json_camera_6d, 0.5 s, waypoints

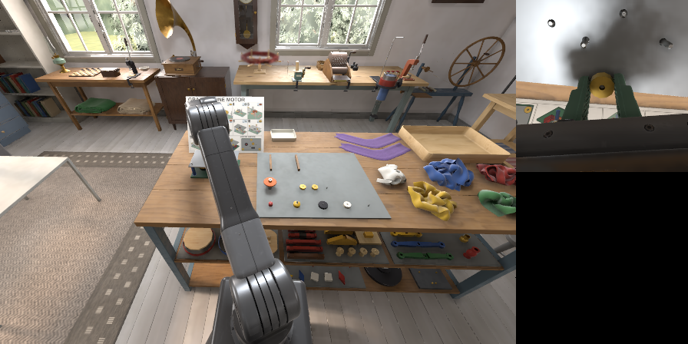R -210 -116 1021, 0 75 66, -99 11 -13, 26. Base. Head 3 41. Camera 679, 0 -75 -66
{"arm": {"position": [-0.210, -0.116, 1.021], "rotation": [0.169, 0.649, -0.742, -0.986, 0.110, -0.129], "gripper": 0.026}, "base": [0.000, 0.000, 0.000], "head": [0.045, 0.720]}

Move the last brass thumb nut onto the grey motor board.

{"arm": {"position": [-0.209, -0.117, 1.021], "rotation": [0.018, 0.659, -0.752, -1.000, 0.011, -0.015], "gripper": 0.041}, "base": [0.000, 0.000, 0.000], "head": [0.043, 0.721]}
